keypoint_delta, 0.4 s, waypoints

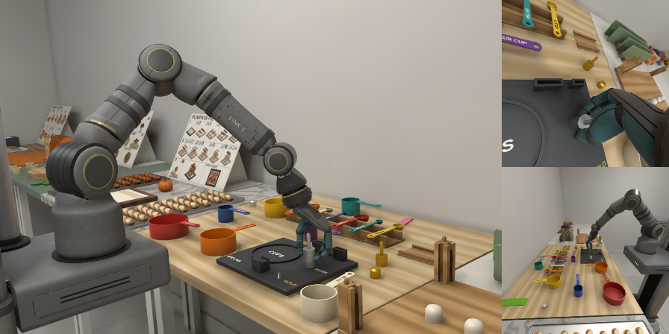R 103 398 1055, -26 96 7, 92 27 -27, 21, tips 12 22 104, 18 55 105, 3 56 105. Base. Camera 444, -1 19 98, 100 6 0

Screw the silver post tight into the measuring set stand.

R479499478575505554513496528t501513497i499493498m501496499 B500500500
